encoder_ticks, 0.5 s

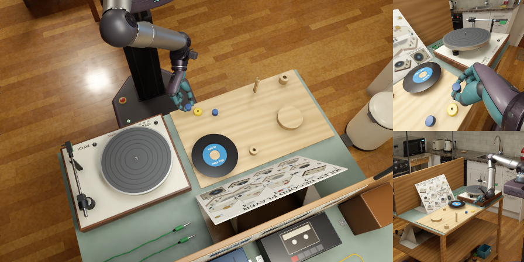R joints 13 86 34 120 28 -90 34, 471 85 91, 62 29 -73, 43 -91 0, 10, tips 15 30 124, 16 64 125, 7 45 62, -10 42 56, -22 42 51. Torso joints 908. Base. Camera 1055 -77 1161, -40 13 -91, 33 94 0
2193,3031,2431,3413,2363,1030,2437,10,15,30,124,16,64,125,7,45,62,-10,42,56,-22,42,51,908,0,0,2048

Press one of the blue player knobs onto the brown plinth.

2352,2953,2411,3449,2407,1067,2470,0,16,43,120,18,51,121,7,45,62,-10,42,57,-22,42,51,907,0,0,2048
